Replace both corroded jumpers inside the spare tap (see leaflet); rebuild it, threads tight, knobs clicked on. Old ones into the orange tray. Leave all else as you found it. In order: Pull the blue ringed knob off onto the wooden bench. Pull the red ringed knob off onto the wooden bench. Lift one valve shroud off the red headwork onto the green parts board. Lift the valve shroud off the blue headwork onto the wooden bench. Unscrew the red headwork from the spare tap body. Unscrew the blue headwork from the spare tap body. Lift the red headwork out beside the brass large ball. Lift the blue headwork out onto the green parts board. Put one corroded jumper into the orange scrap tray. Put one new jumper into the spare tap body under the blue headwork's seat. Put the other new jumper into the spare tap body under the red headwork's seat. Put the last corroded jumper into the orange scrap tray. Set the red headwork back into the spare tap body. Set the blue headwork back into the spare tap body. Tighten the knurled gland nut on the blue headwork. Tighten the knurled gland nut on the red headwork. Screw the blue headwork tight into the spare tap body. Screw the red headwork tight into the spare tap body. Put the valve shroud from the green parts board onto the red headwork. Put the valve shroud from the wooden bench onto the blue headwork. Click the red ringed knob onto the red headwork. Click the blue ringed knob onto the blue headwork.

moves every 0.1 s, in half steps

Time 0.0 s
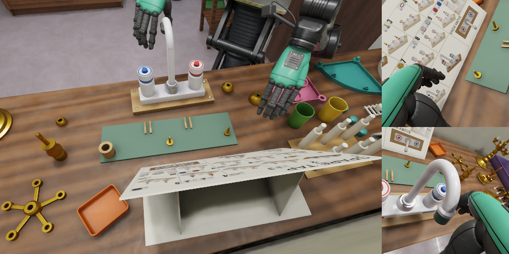C558 R482599394500600500454500411096t515488623i521606624m504606625r487607622l472604602e456589483 L559610346500600501545499589096t515512623i521394624m504394625r487393622l472396602e620613410

hold
R490498505
R475496510
R466496515
R463496518
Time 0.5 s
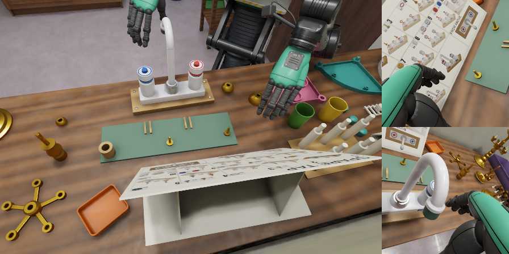C558 R477598396500600500454500411096t515488623i521606624m504606625r487607622l472604602e454587487 L558610346500600501545499589096t515512623i521394624m504394625r487393622l472396602e620613410

R469500518
R481502513
R492504506
hold
R499500502
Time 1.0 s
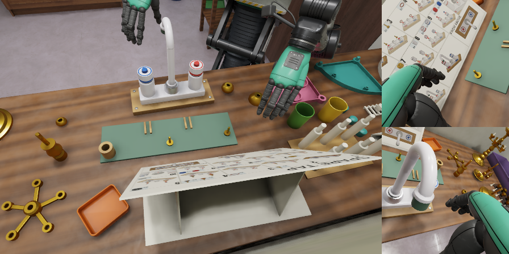C558 R473599398500600500454500411096t515488623i521606624m504606625r487607622l472604602e453586492 L559610346500600501545499589096t515512623i521394624m504394625r487393622l472396602e620613410

hold
hold
B501498502
B502491508
B505482516
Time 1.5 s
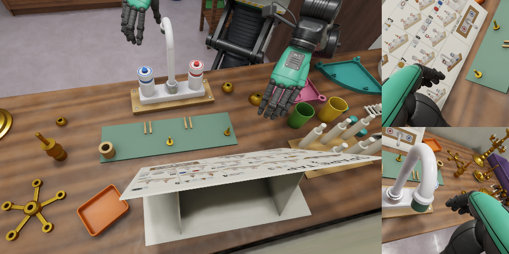C558 R473599397500600500456500410096t515488623i521606624m504606625r487607622l472604602e451585491 L559610346500600501544499590096t515512623i521394624m504394625r487393622l472396602e619613411

B507473525
B510464532
B512456540
B515450546
B517445552
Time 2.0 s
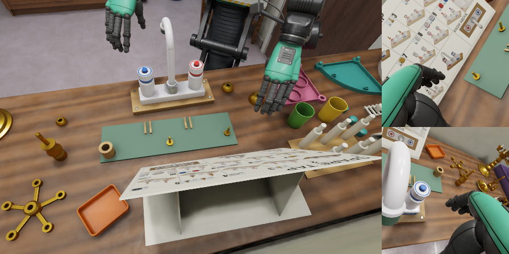C558 R462599389500600500468500405096t515488623i521606624m504606625r487607622l472604602e431585480 L555610350500600501531499595096t515512623i521394624m504394625r487393622l472396602e607613421

B519439556
B520435560
B521432563
B521431564
B521431564
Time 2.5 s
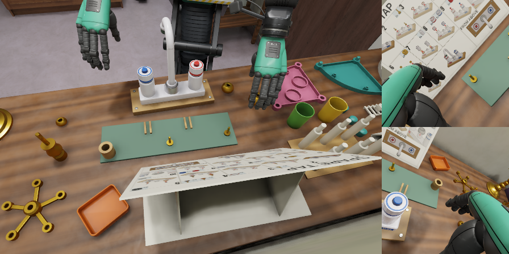C558 R449599371500600500490500400096t515488623i521606624m504606625r487607622l472604602e399585453 L548610353500600501509499600096t515512623i521394624m504394625r487393622l472396602e584613435

B521433563
B520435560
B519438557
B517443552
B515449547
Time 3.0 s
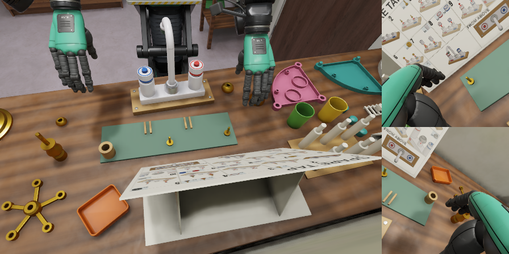C558 R441599352500600500511500401096t515488623i521606624m504606625r487607622l472604602e375585421 L541610355500600501488499599096t515512623i521394624m504394625r487393622l472396602e559613442

B513456541
B511463534
B508472526
B505480518
B502490509
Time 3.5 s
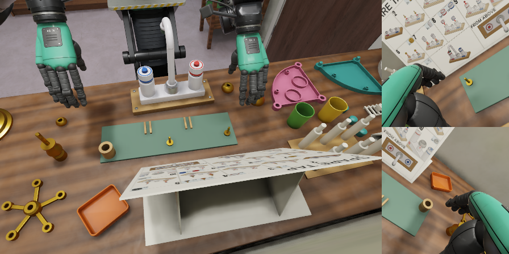C558 R439599342500600500521500402096t515488623i521606624m504606625r487607622l472604602e364585402 L538610355500600501479499598096t515512623i521394624m504394625r487393622l472396602e546613444

hold
hold
hold
hold
hold
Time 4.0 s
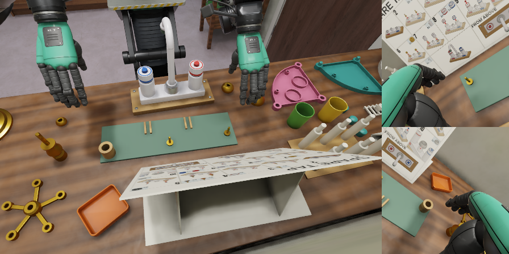C558 R439599342500600500521500402096t515488623i521606624m504606625r487607622l472604602e364585401 L538610356499600501478499598096t515512623i521394624m504394625r487393622l472396602e545613444

R500500500
hold
hold
hold
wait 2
Lr500502501
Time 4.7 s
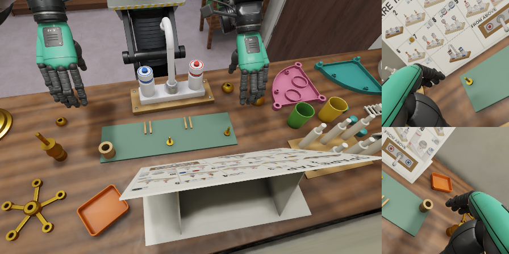C558 R439599342500600500521500402096t515488623i521606624m504606625r487607622l472604602e364586401 L538610356499600501478499598096t515512623i521394624m504394625r487393622l472396602e545613444

Li501500500m501500500r500525500l501510505
Li502500500m502500500r501555484l504540505
Li502500500r502559458l507562483
Lr502537446l506551456
Lr501512463l503523457
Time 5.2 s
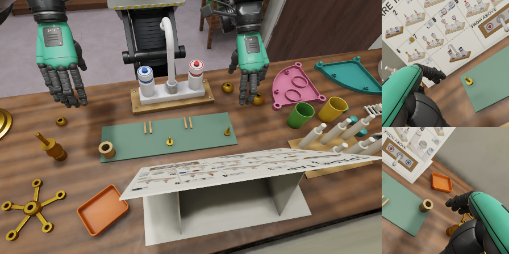C558 R439599342500600500521500402096t515488623i521606624m504606625r487607622l472604602e364586401 L538610356499600501478499598096t515512623i523394624m506394625r489460574l479462575e545613444

Ll500502475
Lr500499497l500499494
Lr501500499l501500498
Rr500498500 Ll501500498
Ri501500500m501500500r500475500l501490505 Lr500500499
Ri502500500m502500500r501445484l504460505
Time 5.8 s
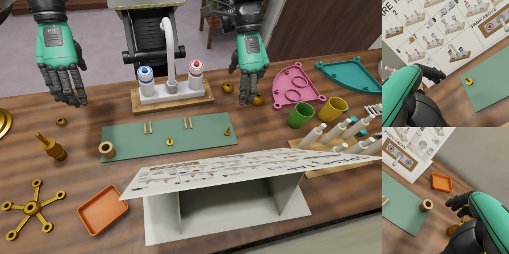C558 R439599342500600500521500402096t515488623i522605624m505606625r487590622l472598606e364586401 L538610356499600501478499598096t515512623i523394624m506394625r490460566l479461560e545613444

Ri502500500r502442458l507438483
Rr502463446l506449456
Rr501488463l503477457
Rr501499486l500498475
Rr500501497l500501494
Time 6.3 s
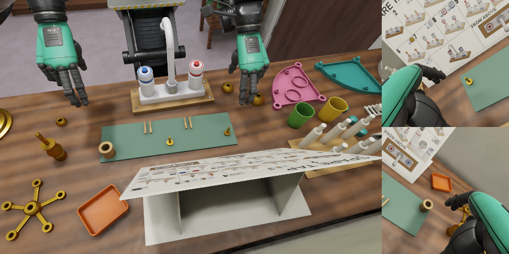C558 R439599342500600500521500402096t515488623i523606624m506606625r490540567l478538562e364586401 L538610356499600501478499598096t515512623i523394624m506394625r490460566l479461560e545613444

R503498503500496500500t500503501i500494501m500497500r500500499l500501496 L497498503500504500500t500497501i500506501m500503500
R518496513500484500500t500509501i500488501m500491500r500500499 L486492509500516500500t500491501i500512501m500509500
R536494526500468500500t500512501i501486501m500488500 L471484518500528500500t500488501i501514501m500512500
R559492541500456500500t500511500i501488500m500488500 L452474530500540500500t500489500i501512500m500512500
R576488553500450500500t500511500i500489500m500488500 L435468541500548500500t500489500i500511500m500512500
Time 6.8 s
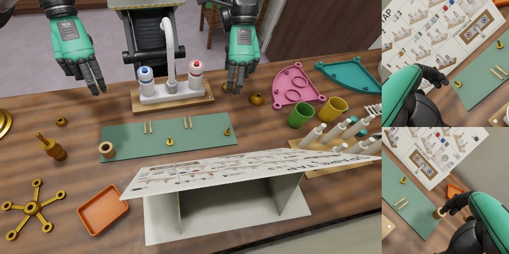C558 R448598348500600500544500410074t515501624i524588626m506592625r490540566l478539560e366586400 L531606360500600501501499600074t515499624i524412626m506408625r490460566l479461560e546613445

R585488558500448500500t500511500i500496500m500488500 L427464547500552500500t500489500i500504500m500512500
R585490558500450500500t500507500i500496500m500495500 L424464548500552500500t500493500i500504500m500505500
R585494558500450500500t500501500i500500499 L425468546500552500500t500499500i500500499e519488490
R577500554501450498500t500512499i499492499m500495499r500500499l501500499 L432476544502550501500t500488499i499508499m500505499r500500499l500499498e539480492
R558512540501456498500t500502500i500499500m501498500r500500499l501500500 L451492532502542501500t500498500i500501500m500502500r500500501l500500499e544478501
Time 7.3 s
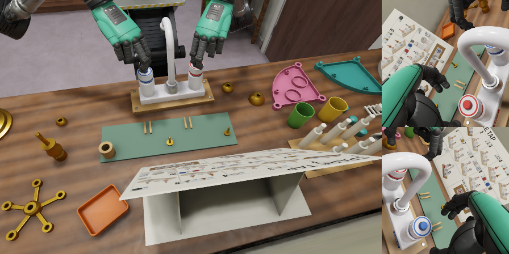C558 R469597363499600500580501439052t515514624i523580625m506582625r490540566l479539559e378590393 L512598372501600500545500589052t515486624i523420625m506418625r490460565l479461559e550611444

R537518524501468498500t500511499i500494500m500494499l500500499 L470504519502530501500t500489499i500506500m500506499r500500499l500500499e536484508
R516514512500484497500t500496500i500502500m500501500r500500501l500500501 L485506508500516503500t500504500i500498500m501499500r500500501l500500501e520490507
R505506504498494499500i500502500 Li500498500
hold
hold
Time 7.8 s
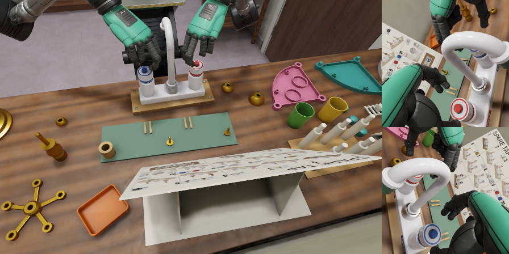C558 R473599365500600500586500449055t515512624i524582625m506582625r490540566l479539560e379591393 L510599373500600500554500584055t515488624i524418625m507418625r490460566l478461560e555609445

R501522498 L500522503
R501546498 L500544506
R501558498 L500556506
R500552500t500502500i500498500m500498500 L500554503t500498500i500502500m500502500
R500536500t500505500r500500499l500500499 L499538502t500493500i500503500r500500499l500500499
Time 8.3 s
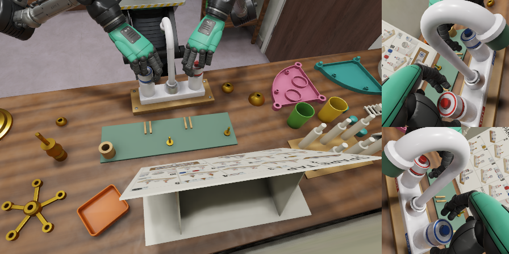C558 R473611365500600500586500449054t515512624i524581625m506581625r490540566l479539560e377594397 L510611374500600500554500584054t515488624i524419625m507419625r490460566l478461560e555611453

R498518499500498500500t501513499i500494500m500495500r500500497l500500497 L499518502500498500500t500497500i500502500
R498506499500500500500t500504500i500496500r500500499l501500500 L500504500500500500500t500495500i500505500m500504500
R500500500500504500500t500503500i500495500m500496500r500500501 L500500500500504500500t500496500m500504500l501500500
Rt499497500i500496500m500496500l500500501 Li500505500m500504500
Rt499497500i500496500m500496500 Lt500497500i500504500m500504500
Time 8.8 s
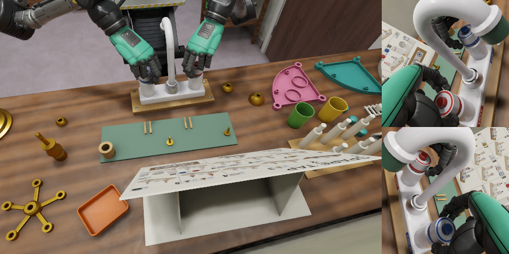C558 R473612365500600500585500448042t515518624i524575625m506576625r490540566l479539560e377594398 L510612374500600500555500583042t515481624i524425625m507423625r490460566l479461559e555611455

Ri500496500m500496500 Lt500497500i500504500m500504500
Ri500496500m500496500 Lt500501500i500504500m500504500
Ri500496500m500496500 Li500504500m500504500
Ri500501500m500496500 Li500504500m500504500
Ri500501500m500496500 Lt500493499m500502499
Rt501513499i499494499m500496499r500500499l501500499 Lt501478495i499509498m499508497r500499498l500500498
Rt502527494i499486497m500490496r500500497l501500497 Lt503465489i498516495m499515494r500500497
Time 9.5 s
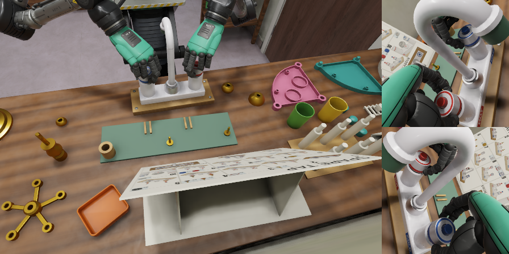C558 R473612365500600500585500448040t515516624i524572625m506570625r490540566l478539559e377595398 L510612374500600500555500583036t515480624i524430625m507429625r490460566l479461559e555611455

Rt504537488i498481494m500483493 L500494500t503464487i498518494m499517494r500500497l501500497
Rt502528492i498486496m500487495r500500497l501500497 L500486500t503464487i498519494m499518494r500500497
R500494500t502523494i498488497m499489496r500500497l501500498 L500476500r500500497l501499498
R499488502r500500497l500500498 L500462500m500518493r500500497l500500498
R500476500t502522494r500500497l500500498 L504458498501502498500t502470491i498515496m500514495r500500497l500500498
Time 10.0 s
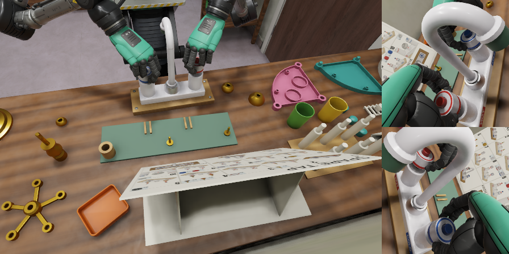C558 R473612365499600500585500448034t515520624i523570625m506569625r490540561l479539555e377594398 L510608374500600500555501583032t515477624i524431625m506430625r490460561l479460555e555611452

R500462500 L512450492501504498500t501477494i498511497m500511497l500500498
R494452500t501518496i499490497m500491497r500501497l500501498 L531458482500504500500t501482496i498509498m500509498r500499497l500499498
R486450495500496500500t500514497i499492498m500493498l500501498 L559482466500506500500t501487497i499507498m500506498l500499498
R468464488500492500500t500513498 L579510455500508500500t501489498i499505499m500505499e517488496
R443494480502490501500r500501499l500501499 L587528449500508500500i499506499m500506498r500499499l500499499
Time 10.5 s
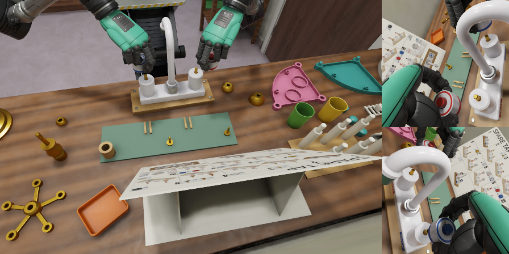C558 R470601363500600499587500450035t515520624i523569625m506569625r490541557l479540552e376591395 L521601368500600500559500580034t515479624i524431625m506429625r490459557l479459552e559607446

R423524473503490500500t501517496i499491498m500492497l500501499 L587540449500508500500t501484496i499508498m500508497
R414544468501490498500i499492498m500493497r499501499 L586546450498508499500t502478494i499511497m500511496r499498499
R411558468500488500500t501522495i499488498m500489497r499501499l500501499 L587550452498508499500t502476494i498512497m500511496
R414566468500488500500t502526493i499485496m500487496 L586554453498506499500t502474493i498513497m499513496
R420572470500490500500t502531491i498483496m500484495r500502499 L582560455498506499500t502473493
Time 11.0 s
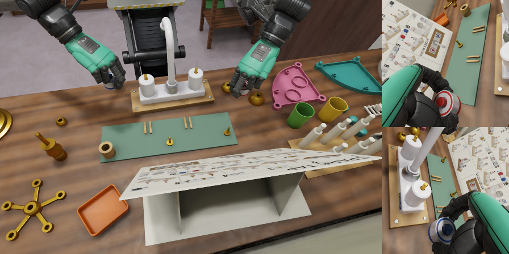C558 R448613356500600500591500459034t515520624i524569625m506569625r490542556l478542551e358584409 L543614355500600500565500576033t515478624i524431625m506430625r490457556l478458551e563603445

R427580474500490500500i498484495 L575570457498506499500t502474493
R442586478500490500500t502528492i498486496m500486495 L561576463498506499500t502476494i499512497m500511497
R464590487t502524494i499488497m500489496 L541584477498506499500t501480495i499510497m500509497
R481580494502496501500t502520496i499490498m500491497 L523576489t501483496i499508498m500508498
R493558499t502516497i499492498m500493498 L508558497t501485497i498507498m500507498
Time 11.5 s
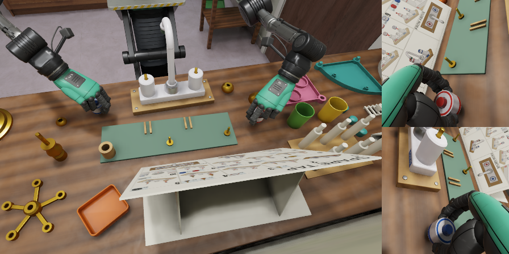C558 R436633351500600500594500465034t514520624i524568625m506568625r490543556l478542551e353584416 L557632347500600500569500572033t515478624i524431625m506429625r490457556l478458551e563602442

R499532502t501508499i499496499m500496499 L500534500t500492499i499504499m500504499
R500516503t500501500i499500500m500499500 L497518500t500499500i500501500m500501500
R500506500497500500500t500499500i500501500m500501500 Lt500501500i501499500m500499500
Ri500501500m500502500 Li500498500m500498500
Rt500499500i500502500m500502500 Lt500501500i500498500m500498500
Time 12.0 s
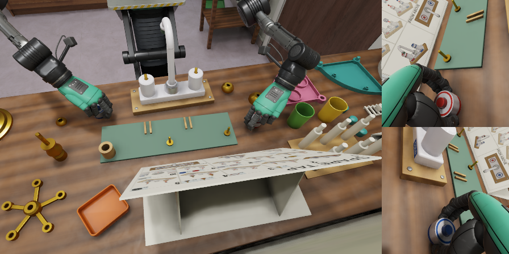C558 R435639351500600500594500466038t514517624i524569626m506570626r490543556l478542551e354585417 L557639346500600500569500572037t515481625i524430625m506428626r490457556l478458551e562603443

Rt500498500i500503500m500503500 Lt500502500i500497500m500497500
Rt500493500i500510500m500509500r500498504l500498503 Lt500508500i500491500m500492500r500500503l500501501
Rt501493500i500511500m500511500r500499503 Lt500508500i500490500m500491500r500501504l501502505
Rt501496500r500498507l501498506 Lr500502507l500501504
R500490500r500499504l501500504 L500490500t500502500l500501503
